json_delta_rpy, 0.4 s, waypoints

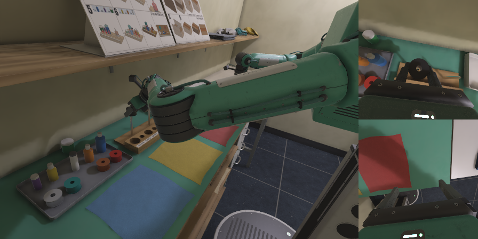R 446 -367 162, 0 0 -100, 0 -100 0, 110. L 778 152 138, 64 0 -77, -1 -100 0, 46. Base. Camera 237 743 546, 39 -79 -48, -86 -49 10

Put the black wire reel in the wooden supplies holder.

{"right": {"position": {"x": 0.1, "y": 0.0, "z": -0.1}, "rotation": {"roll": -0.1, "pitch": 0.0, "yaw": 0.0}}, "left": {"position": {"x": -0.1, "y": 0.1, "z": -9.6}, "grip": 0.33}, "base": {"forward": 0.0, "left": -0.1, "turn_left": 0.0}}
